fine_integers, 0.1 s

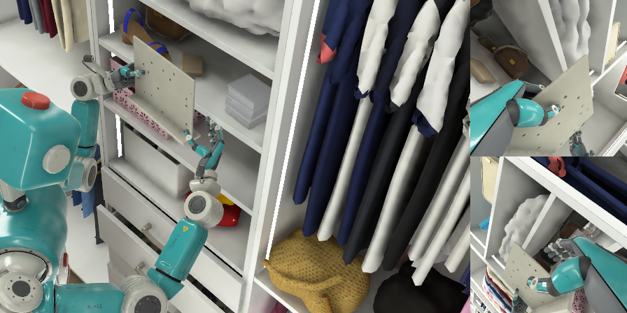R 337 175 297, -53 74 42, 84 51 16, 40, tips 10 6 82, 14 55 83, 3 56 83, -8 56 80, -19 58 72. L 228 356 297, 50 -75 44, -78 -61 -15, 0, tips 11 -29 81, 15 -39 82, 4 -38 80, -8 -48 80, -18 -49 72. Camera 266 -717 1057, 12 72 -68, 99 -9 8
33717,17505,29681,-4533,-11095,-9934,3954,1016,604,8203,1390,5536,8294,261,5561,8287,-821,5632,8038,-1861,5765,7233,22784,35601,29669,11622,-7513,20293,0,1140,-2862,8126,1538,-3903,8171,382,-3788,7969,-850,-4750,8042,-1801,-4897,7217

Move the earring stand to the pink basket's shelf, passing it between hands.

33195,18591,29693,-4583,-10992,-10016,3956,1033,545,8271,1385,5603,8333,264,5576,8289,-825,5656,8035,-1860,5765,7232,22966,35043,29697,11142,-7856,19600,0,1315,-4787,7106,1385,-2911,7758,352,-2987,7527,-852,-4746,8045,-1801,-4885,7217
